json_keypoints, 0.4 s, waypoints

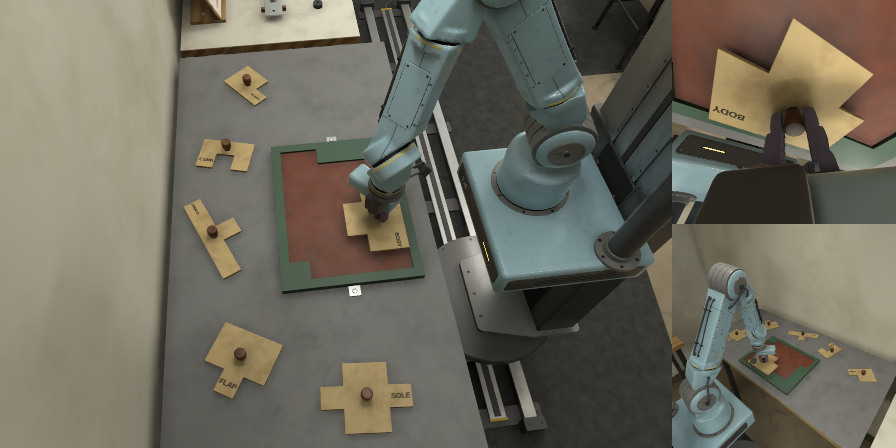R 400 60 40, 1 0 -100, 65 -76 1, 20. Base. Camera 561 608 921, -6 -52 -85, -99 12 0
{"arm": {"points": [399.2, 60.7, 159.8, 387.1, 75.3, 39.7, 412.8, 45.1, 40.0]}, "base": [0.0, 0.0, 0.000]}

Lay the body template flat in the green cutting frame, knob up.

{"arm": {"points": [397.7, 60.3, 150.7, 389.0, 72.0, 30.6, 408.3, 49.1, 30.7]}, "base": [0.0, 0.1, 0.000]}
